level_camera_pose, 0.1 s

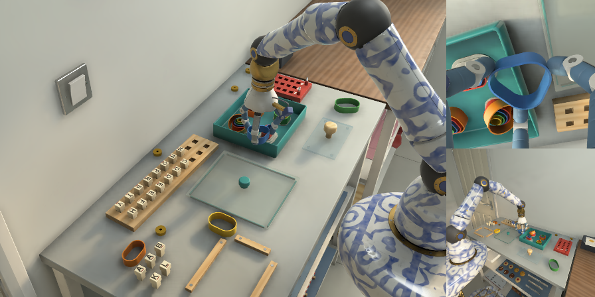R 112 783 1024, 0 100 0, -97 0 -25, 60, tips 0 -38 146, 33 19 146, -33 19 147. Base. Camera 864, 1 64 77, 100 -2 0
R528696506500600500403500475060t500500500i500500500m500500500 B500500500

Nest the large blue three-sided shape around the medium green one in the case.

R536696520500600501403500475046t500502500i496498499m504497499
